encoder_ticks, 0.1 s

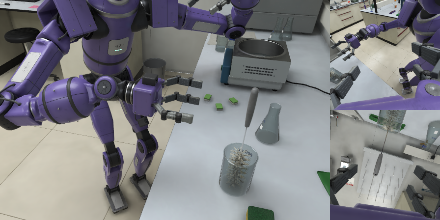R joints 60 60 -27 123 -147 26 -149, 656 -14 1099, 71 71 -6, -71 70 -8, 128. L joints 39 73 47 123 -34 94 -17, 327 215 1249, -3 -87 -49, -99 -2 10, 128. Torso joints 400. Camera 1119 -385 1501, -70 41 -58, 51 86 0
2729,2730,1745,3445,371,2348,352,128,2497,2881,2587,3446,1662,3123,1859,128,400

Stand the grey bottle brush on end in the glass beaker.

done
